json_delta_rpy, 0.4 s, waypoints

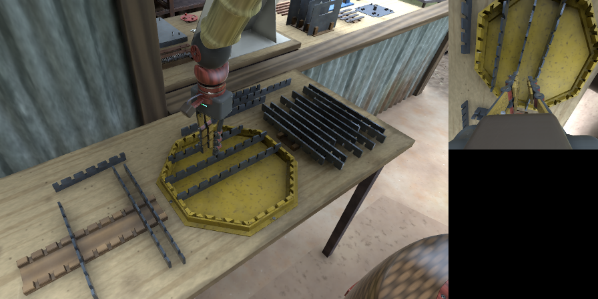R 659 78 108, 0 0 -100, -92 -39 0, 18. Base. Camera 141 358 662, 61 -38 -69, -50 -86 3

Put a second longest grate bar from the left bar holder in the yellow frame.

{"arm": {"position": {"x": -35.0, "y": 65.8, "z": 10.6}, "rotation": {"roll": 0.1, "pitch": 0.1, "yaw": 26.5}}}
